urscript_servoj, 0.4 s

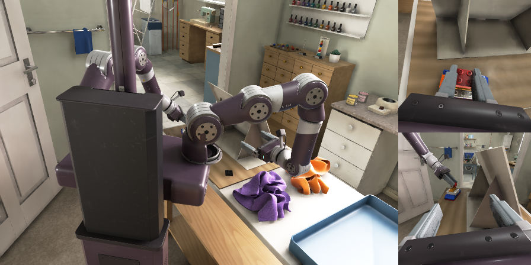R joints 76 66 -5 119 -116 -86 168, 313 -369 976, 76 65 -7, 65 -74 20, 94. L joints -13 46 35 70 98 38 39, 557 -71 897, 31 -70 -64, -92 -40 0, 31. Torso joints 733. Base. Camera -697 -266 1549, 87 10 -49, 15 -99 5
servoj([1.3210, 1.1599, -0.0812, 2.0735, -2.0265, -1.4955, 2.9234]) # right
rq_move(0) # right
servoj([-0.2351, 0.7970, 0.6045, 1.2257, 1.7112, 0.6648, 0.6836]) # left
rq_move(171) # left
set_torso([0.733])
set_base([0.000, 0.000, 0.0000])

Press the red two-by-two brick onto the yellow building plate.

servoj([-0.2328, 0.8102, 0.6013, 1.2164, 1.7075, 0.6650, 0.6868]) # left
rq_move(255) # left
set_base([0.000, 0.000, 0.0005])
